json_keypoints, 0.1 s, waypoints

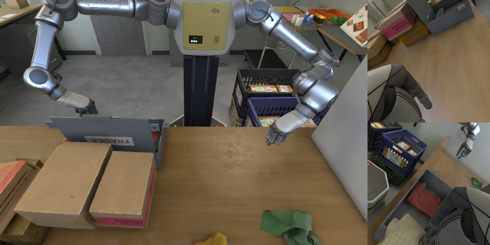R 522 -492 139, 0 0 -100, 1 100 0, 0, tips 17 43 133, 18 60 134, 7 48 68, -11 47 61. L 591 270 102, 0 0 -100, -44 90 0, 16, tips 15 -28 134, 16 -74 135, 7 -47 80, -11 -44 71. Base. Camera 1099 -71 682, -72 -3 -69, -3 100 -1
{"right": {"points": [522.2, -491.6, 259.5, 521.8, -501.5, 139.5, 522.1, -481.5, 139.5], "thumb": [17.5, 43.3, 132.9], "index": [17.7, 59.5, 133.5], "middle": [7.1, 48.4, 68.0], "ring": [-10.9, 46.6, 60.6]}, "left": {"points": [591.4, 269.9, 222.5, 583.0, 286.3, 102.5, 598.9, 253.6, 102.5], "thumb": [14.8, -27.8, 134.0], "index": [16.1, -73.6, 135.5], "middle": [7.0, -47.1, 80.3], "ring": [-10.8, -43.6, 71.4]}, "base": [0.0, 0.0, 0.000]}

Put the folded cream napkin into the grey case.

{"right": {"points": [521.4, -467.9, 244.7, 521.1, -477.6, 124.7, 521.4, -457.6, 124.7], "thumb": [17.4, 53.3, 129.0], "index": [18.8, 51.4, 130.4], "middle": [7.1, 48.5, 67.9], "ring": [-10.8, 46.5, 61.2]}, "left": {"points": [591.4, 270.2, 222.4, 583.0, 286.4, 102.4, 598.9, 253.6, 102.4], "thumb": [14.7, -27.9, 134.0], "index": [15.8, -73.6, 135.7], "middle": [6.2, -47.0, 79.5], "ring": [-10.8, -43.6, 71.5]}, "base": [0.0, -0.2, 0.000]}
